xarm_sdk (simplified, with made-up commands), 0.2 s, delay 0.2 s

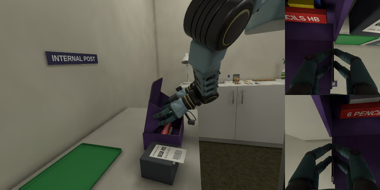R 468 -100 150, 86 -1 -51, 2 100 1, 0, tips 18 -6 131, 19 7 130, -19 7 131, -19 -6 130. L 459 120 151, 86 8 -51, -10 99 -2, 0, tips 18 7 130, 19 -5 130, -19 -6 130, -19 7 131. Base. Camera 286 673 382, 38 -90 -20, -92 -37 -9
right.set_servo_cartesian([468.2, -99.6, 149.8, 178.3, 59.5, 177.3])
right.set_gripper_position(0)
right.move_thumb(18.5, -6.0, 130.6)
right.move_index(18.6, 6.5, 130.3)
right.move_middle(-18.6, 7.1, 130.5)
right.move_ring(-18.6, -5.7, 130.2)
left.set_servo_cartesian([459.4, 119.9, 150.7, -178.2, 59.5, -172.7])
left.set_gripper_position(0)
left.move_thumb(18.5, 7.3, 129.7)
left.move_index(18.6, -5.4, 130.2)
left.move_middle(-18.6, -6.1, 130.4)
left.move_ring(-18.6, 6.6, 130.6)
base.move(0.0, 0.0, 0.0)

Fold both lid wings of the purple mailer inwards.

right.set_servo_cartesian([454.9, -100.0, 131.0, 173.5, 73.9, 173.4])
right.move_thumb(18.6, 14.4, 118.2)
right.move_index(18.6, -21.2, 111.4)
right.move_middle(-18.6, -21.4, 111.3)
right.move_ring(-18.6, 20.9, 112.3)
left.set_servo_cartesian([446.3, 118.8, 130.8, -174.6, 73.7, -170.0])
left.move_thumb(18.6, -11.2, 119.4)
left.move_index(18.6, 21.7, 112.2)
left.move_middle(-18.6, 22.3, 111.1)
left.move_ring(-18.6, -22.3, 111.2)
base.move(0.2, 0.2, 0.0)
